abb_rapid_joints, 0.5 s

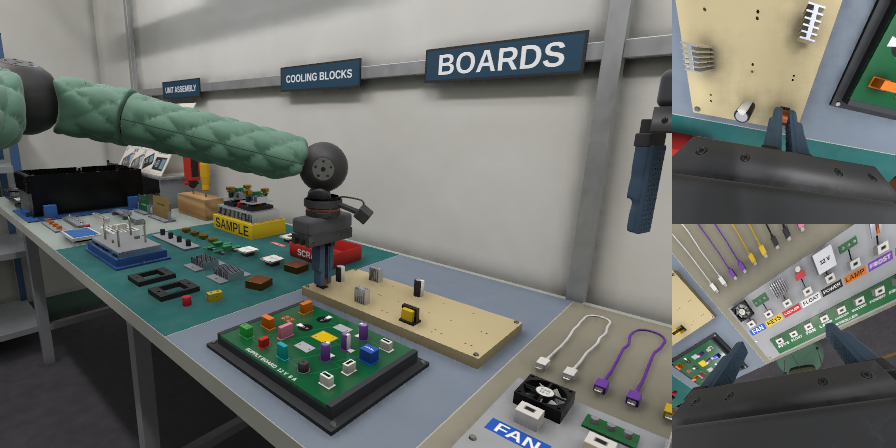R joints 106 27 -87 98 -75 98 -107, 740 8 231, 0 0 -100, 0 -100 0, 110. L joints -43 109 35 107 100 -77 -45, 682 554 24, 0 0 -100, -96 -29 0, 7. Torso joints 467. Camera 332 -116 308, 48 85 -23, 87 -49 1
T_ROB_R: MoveAbsJ [106.0,27.1,-86.7,98.2,-74.6,98.1,-107.4], vmax, fine, tool0;
T_ROB_R: g_MoveTo 110.0;
T_ROB_L: MoveAbsJ [-43.0,108.8,34.9,107.2,100.2,-76.6,-45.3], vmax, fine, tool0;
T_ROB_L: g_MoveTo 6.8;
Set_torso [466.6];

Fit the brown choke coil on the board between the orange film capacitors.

T_ROB_L: MoveAbsJ [-40.2,108.5,35.3,107.8,101.4,-79.4,-45.1], vmax, fine, tool0;
T_ROB_L: g_MoveTo 0.0;
